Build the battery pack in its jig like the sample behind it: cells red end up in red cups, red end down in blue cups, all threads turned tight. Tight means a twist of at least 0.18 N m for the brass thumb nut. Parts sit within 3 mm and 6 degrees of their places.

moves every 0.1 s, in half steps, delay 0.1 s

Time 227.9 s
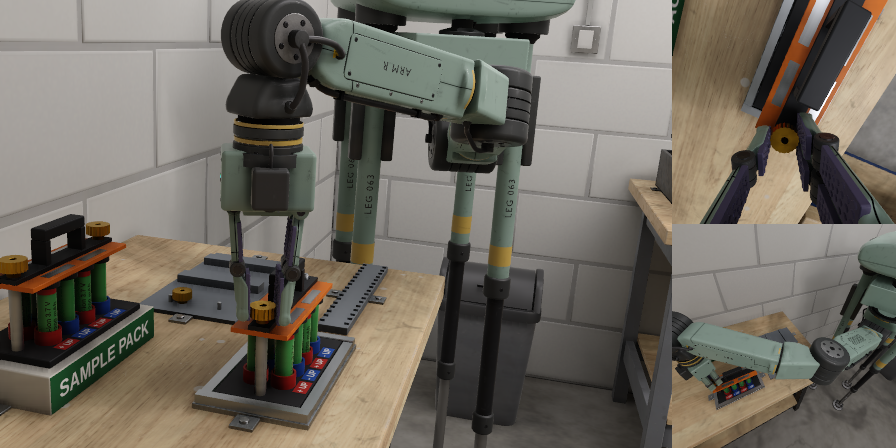C515 R489566413500600500600500506024e551522475

R500500500500612500500
R500500500500576500500
R500500500500530500500
hold
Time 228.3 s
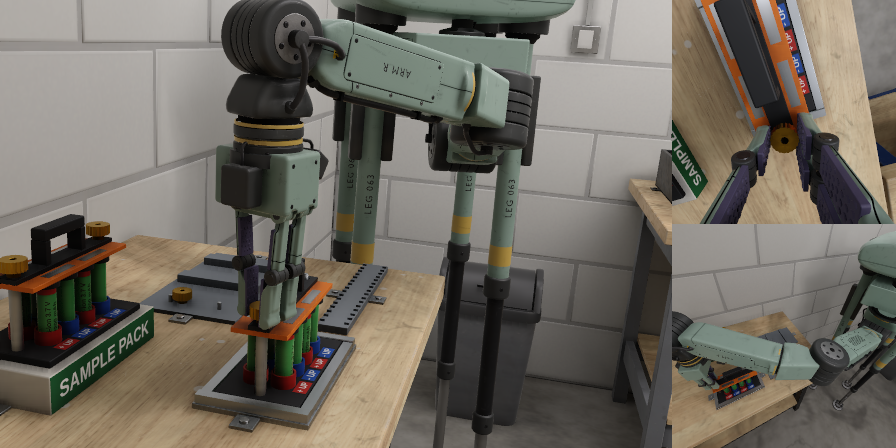C515 R489566413500600500583500444024e551523475

hold
R500500500500500500510
R500500500500500500506
hold
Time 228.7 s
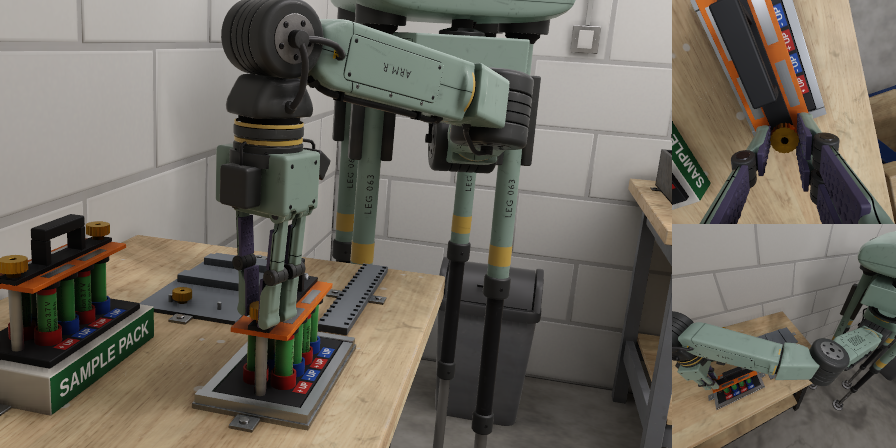C515 R489566413500600500582500443026e551523475

hold
R500500500500496500500
R500500500500460500500
R500500500500414500500
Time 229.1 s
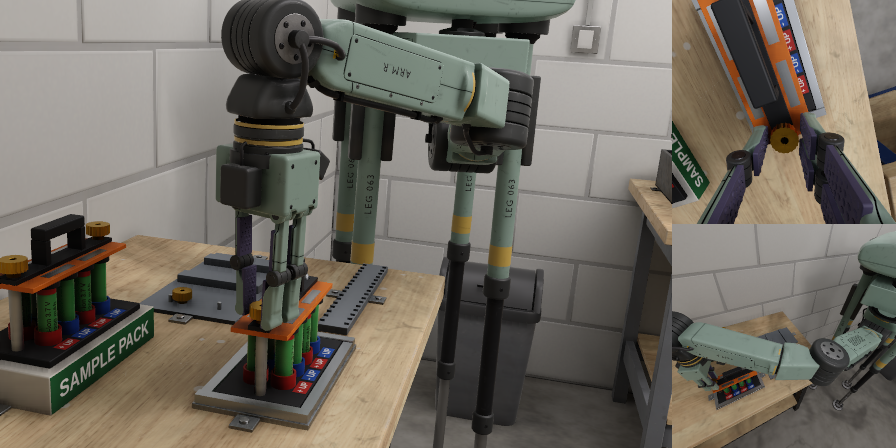C515 R489566413500600500585500447030e551523475

R500500500500390500500
R500500500500384500500
R500500500500386500500
R500500500500384500500
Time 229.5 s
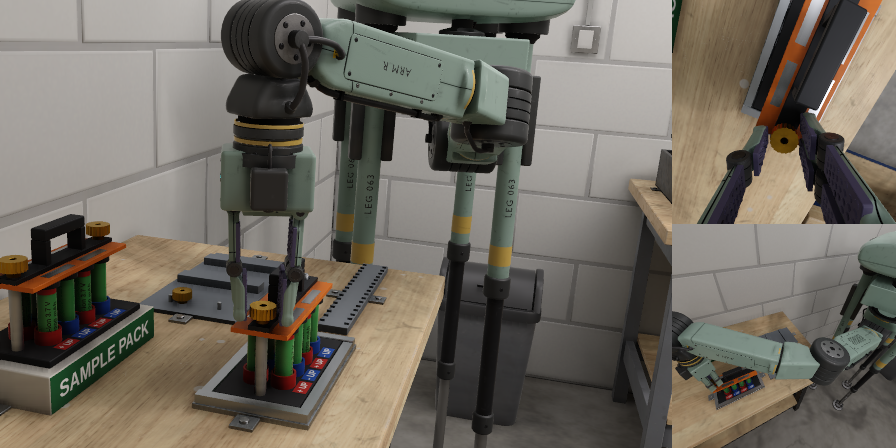C515 R489566413500600500597500524030e551523475

R500500500500384500500
R500500500500384500500
R500500498500384500500
R500500498500382500500
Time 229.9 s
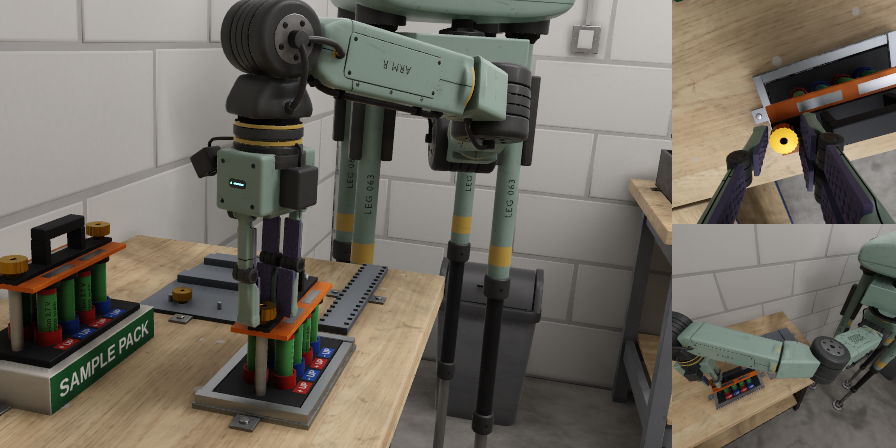C515 R489566413500600500543500590030e551522475

R500500500500384500500
R502500500500384500500
R502500500500386500500
R500500500500382500500
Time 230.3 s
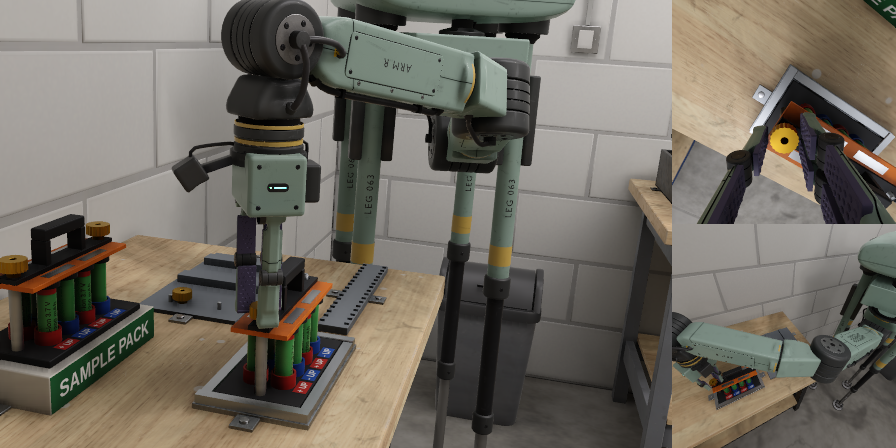C515 R489566413500600500458500591030e551521476

R500500502500384500500
R500500502500384500500
R500500500500386500500e498486504
R500500500500382500500
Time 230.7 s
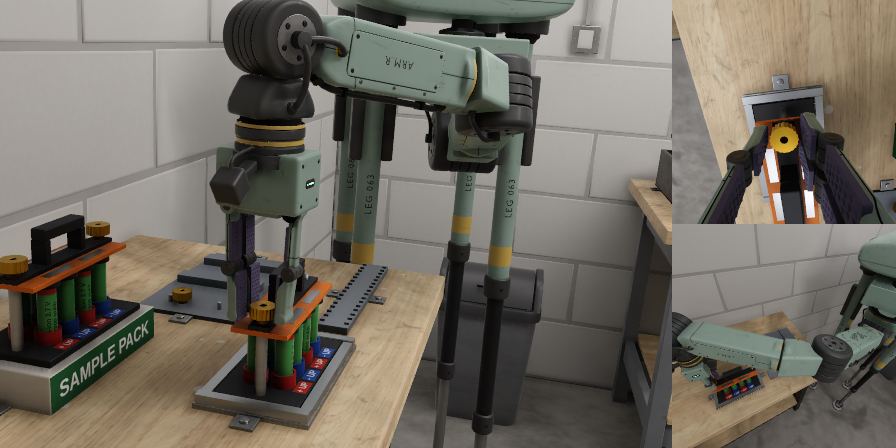C515 R489566413500600500404500526030e552519476

R500498500500384500500
R500500500500386500500
R500500500500386500500
R500500502500384500500
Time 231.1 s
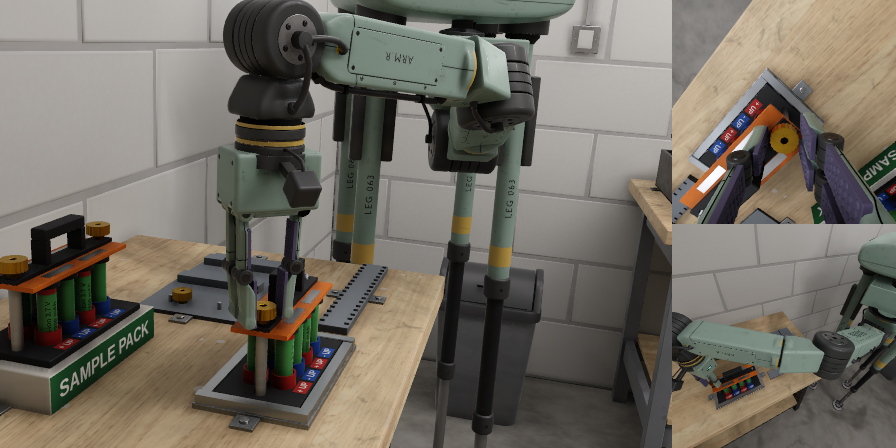C515 R489566413500600500418500443030e551517477

R500500500500384500500
R500500500500384500500
R500500500502382500500
R500500500502388500500
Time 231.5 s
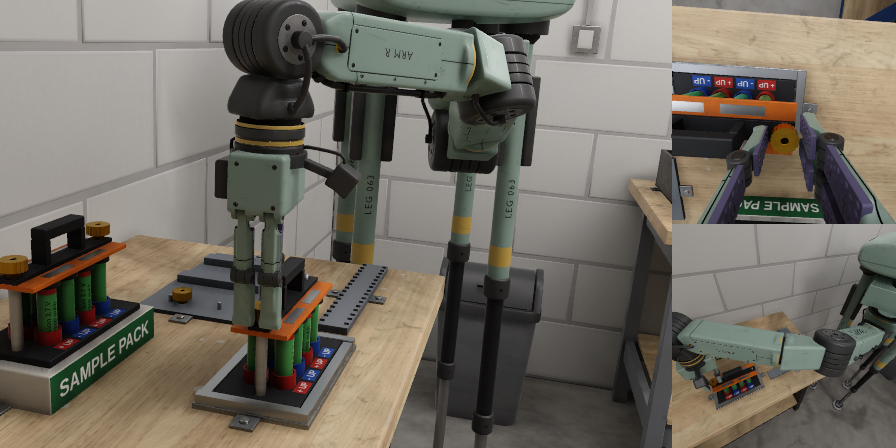C515 R489566413500600500491500400030e551515478

R498500500500422500500
R498500500500470500500
hold
hold
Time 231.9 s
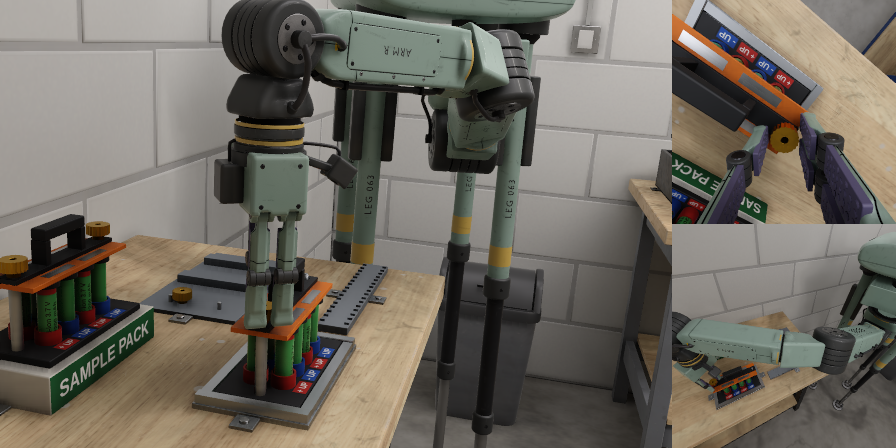C515 R489566413500600500536500407030e550514478

R500500500500502500488
hold
R500500500500500500500
hold
hold
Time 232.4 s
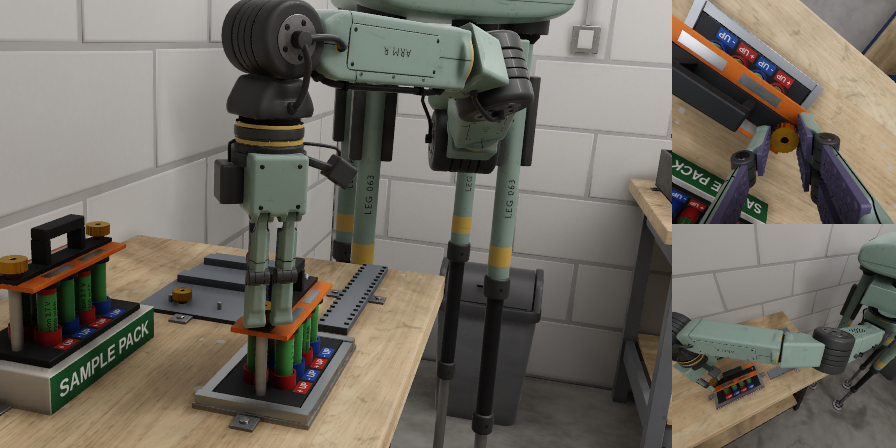C515 R489566413500600500536500407025e550514478

hold
R500500500500500500490
hold
R500500500500518500500
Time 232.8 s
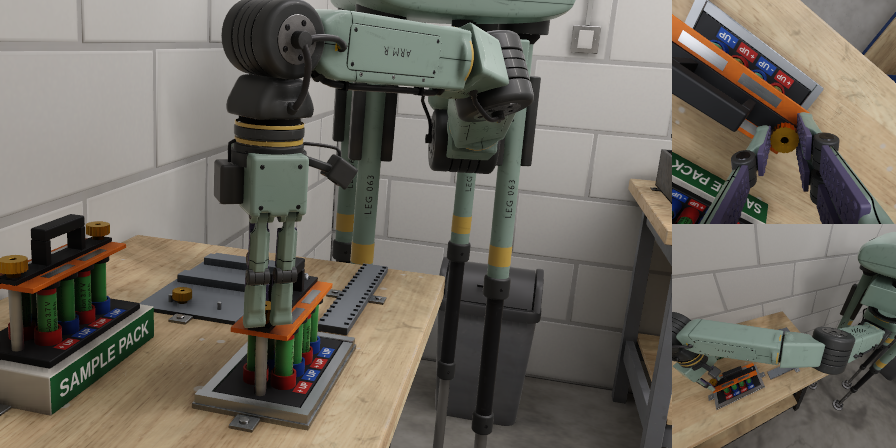C515 R489566413500600500536501407024e550514478

R500500500500562500500
R500500500500600500500
R500500500498614500500
R500500500498616500500
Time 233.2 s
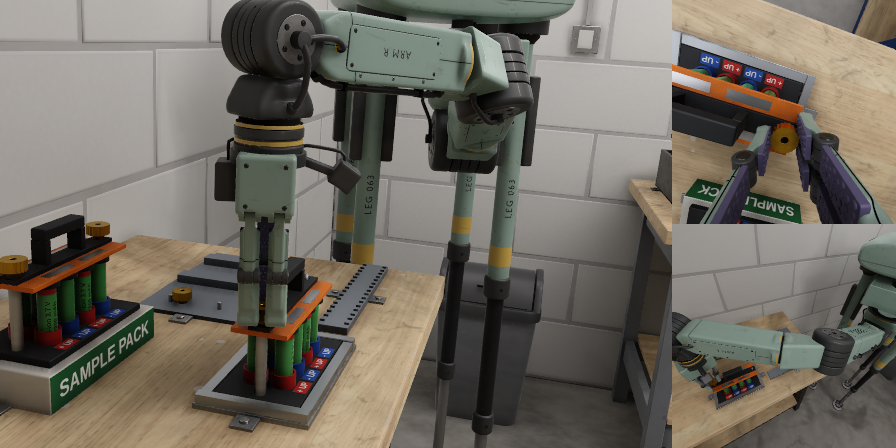C515 R489566413500600501494501400024e550515478

R500500500500618500500
R500500500500616500500
R500500500500616502500
R500500500500614502500
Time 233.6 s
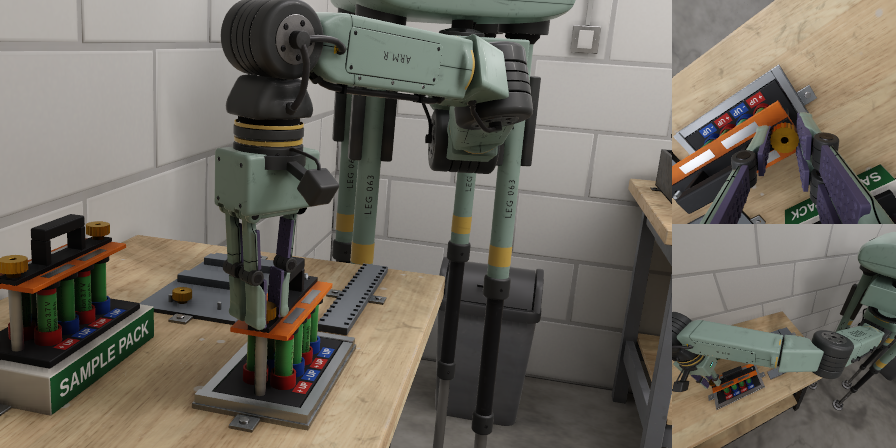C515 R489566413500600500420500440024e551517477

R500500500500614500500
R500500500500618502500
R500500500500618502500
R500500500500616500500
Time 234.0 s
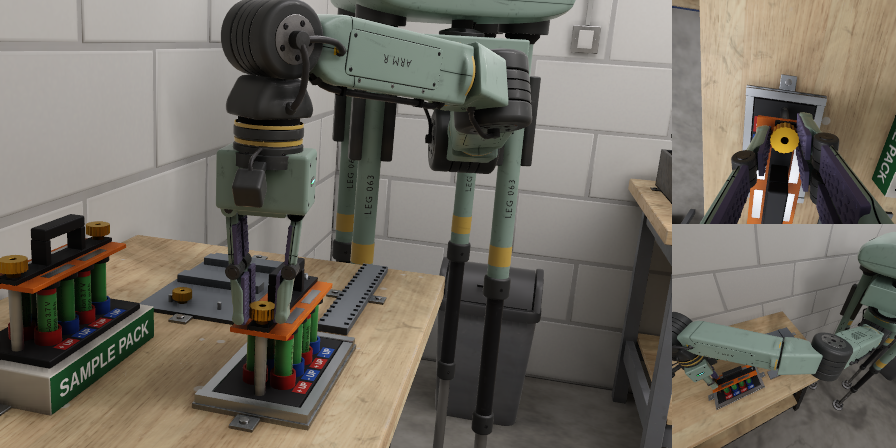C515 R489566413500600500403500523024e551518476

R500500500500618500500
R500500500500616502500
R500500500500616500500
R500500500500618500500
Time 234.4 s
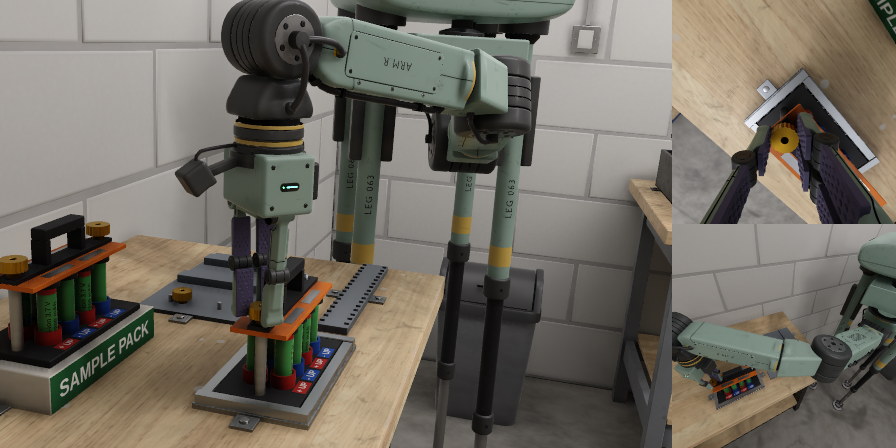C515 R489566413500600500454500589024e552520476

R500500500502614500500
R500500500502616500500
R500500500500616500500
R500500502500618500500
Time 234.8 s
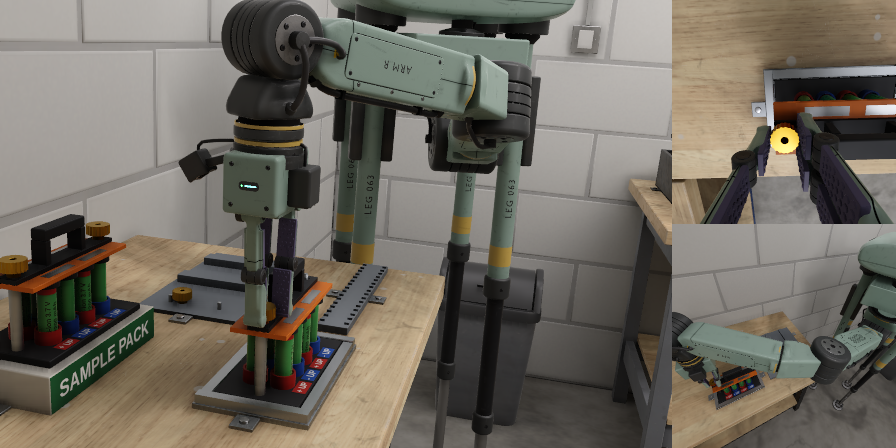C515 R488566413500600500539500592024e551521475

R500500502500616500500
R500500502500616500500
R500500502500616500500
R500500502500618500500
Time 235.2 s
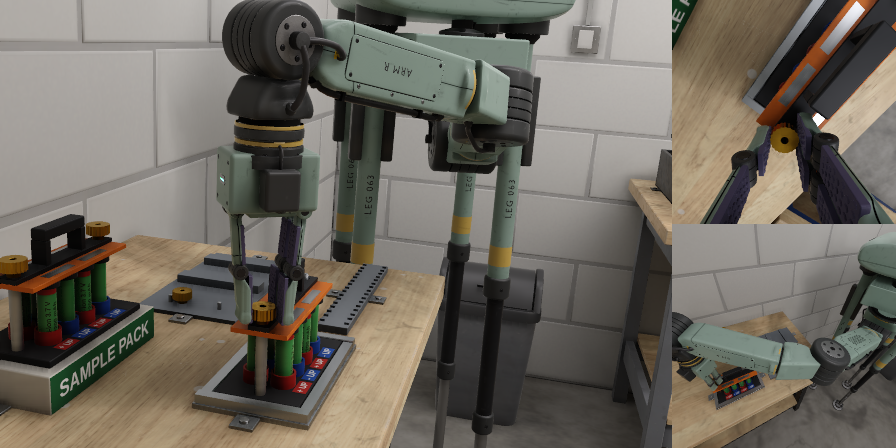C515 R488566413500600500596500529024e552523475

R500500502500616500500
R500500500500598500500
R500500500500556500500
hold
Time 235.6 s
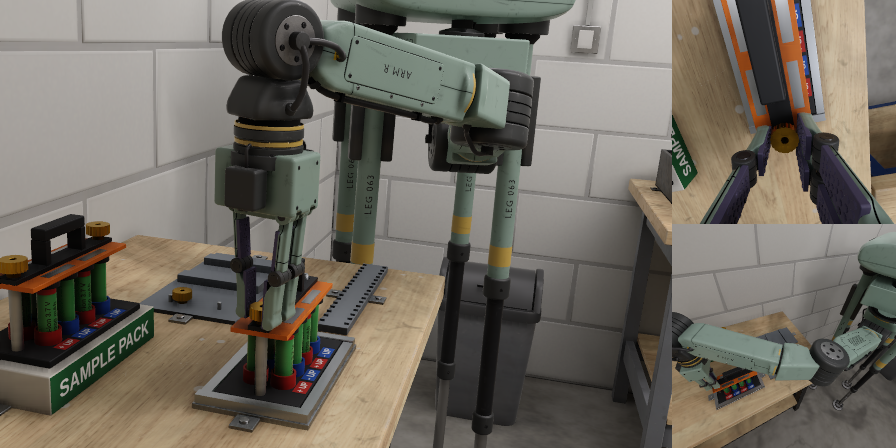C515 R488567413500600500586500450024e552524475

hold
R500500500500500500510
R500500500500500500506
hold
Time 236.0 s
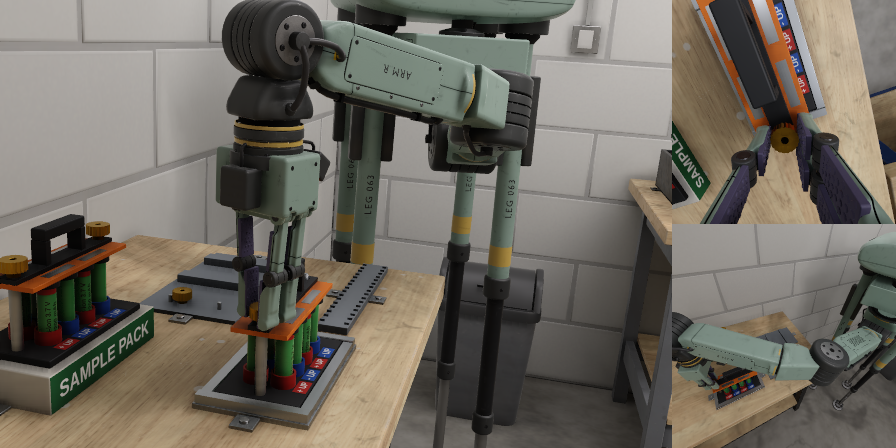C515 R488567413500600500582500443024e551524475

hold
R500500500500496500500
R500500500500462500500
R500500500500420500500
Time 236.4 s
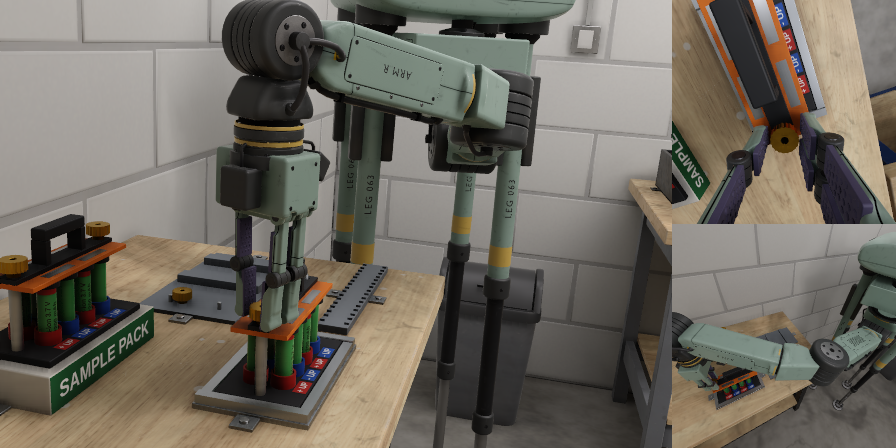C515 R488567413500600500583500444030e551524475

R500500500500398500500
R502500500500394500500
R502500500500392500500
R500500500500390500500
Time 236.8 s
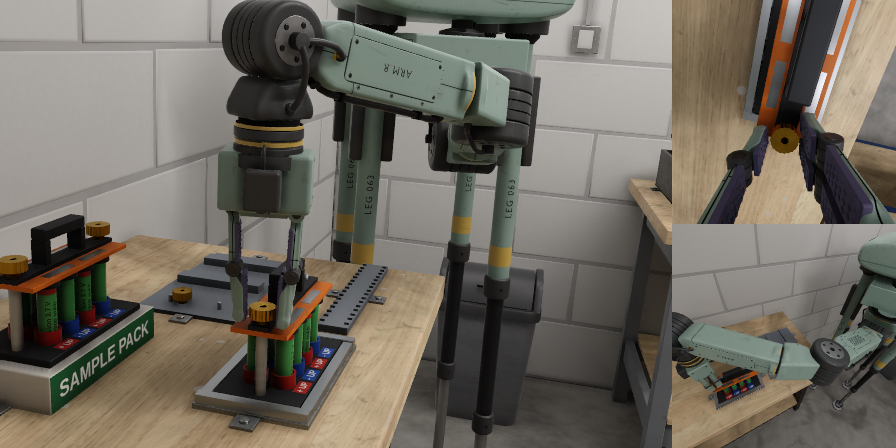C515 R489567413500600500600500508030e552523475

R498500500500392500500
R500500500500392500500
R500500500500394500500
R500500500500390500500
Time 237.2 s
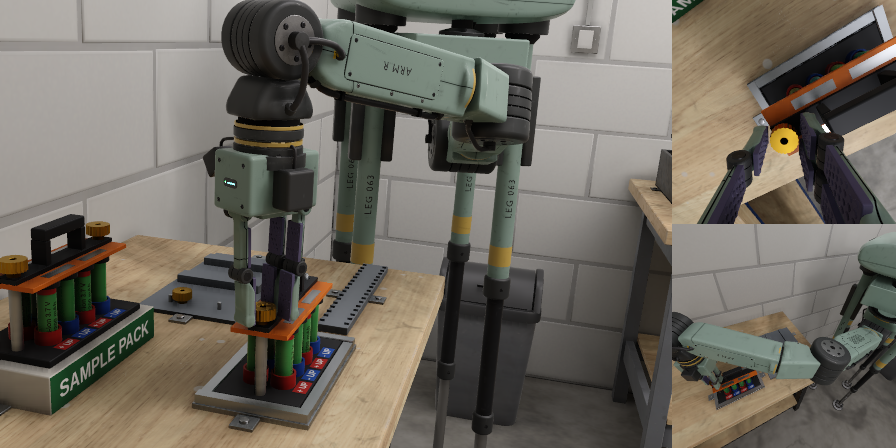C515 R489567413500600500563500578030e552522475

R500500500500392500500
R500500500500394500500
R502500500500392500500
R500500500500396500500
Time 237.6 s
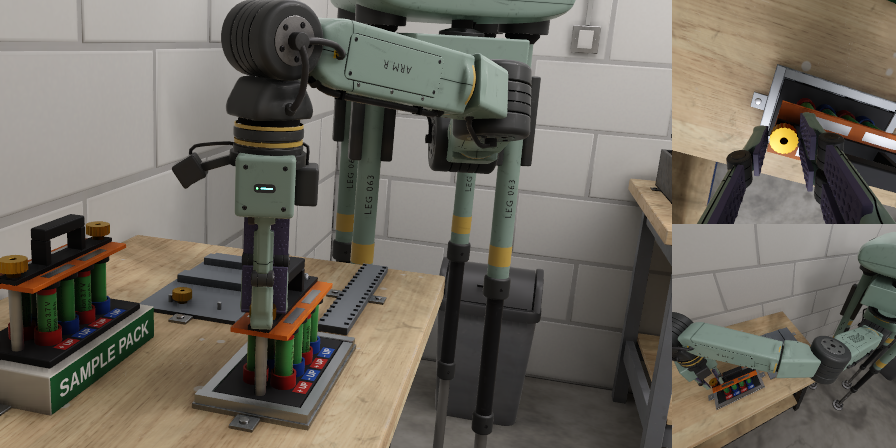C515 R489567413500600500486500599030e551521476

R500500500500428500500
R500500500500470500500
hold
hold
